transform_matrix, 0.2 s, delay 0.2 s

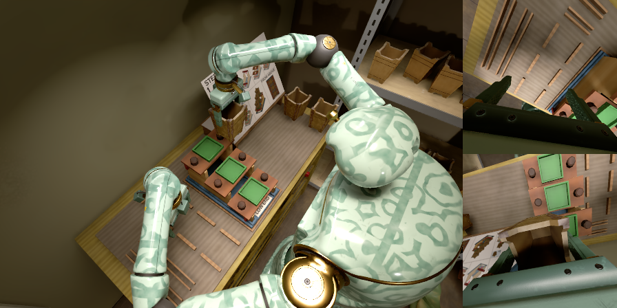R 530 -81 1134, -1 0 -100, 1 100 0, 90. L 466 261 1004, 0 0 -100, 34 -94 0, 110. Base. Camera 148 371 1739, 37 -44 -82, -79 -61 -3
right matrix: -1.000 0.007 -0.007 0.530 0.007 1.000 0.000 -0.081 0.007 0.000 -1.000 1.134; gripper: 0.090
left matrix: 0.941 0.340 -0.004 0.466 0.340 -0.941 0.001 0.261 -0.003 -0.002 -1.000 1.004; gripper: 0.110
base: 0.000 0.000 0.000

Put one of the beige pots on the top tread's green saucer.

right matrix: -1.000 0.010 0.000 0.568 0.010 1.000 0.004 -0.006 0.000 0.004 -1.000 1.130; gripper: 0.080
left matrix: 0.941 0.339 -0.004 0.466 0.339 -0.941 0.000 0.261 -0.004 -0.001 -1.000 1.004
